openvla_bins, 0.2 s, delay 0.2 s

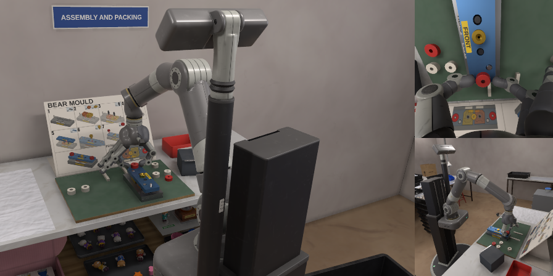R -283 109 1649, -6 92 38, -92 9 -38, 35, tips 0 -30 158, 30 125 157, 0 28 160, -30 122 160. Base. Camera 812, 6 -92 -38

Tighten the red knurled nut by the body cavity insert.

128 128 128 132 65 102 51 128 131 129 128 128 128 128 126 128 128 128 128 128 128 128
